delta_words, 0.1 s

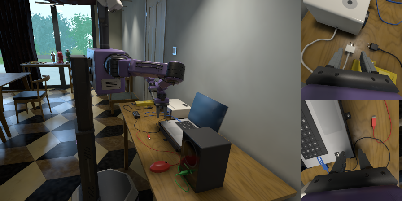R 90 474 1102, 4 99 -16, -98 1 -21, 39. L 69 508 1612, 28 79 -54, -88 0 -47, 54. Base. Camera 585, 1 31 95, 100 -3 0

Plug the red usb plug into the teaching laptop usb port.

R down 1 tipaway 0 L right 0 B500500500
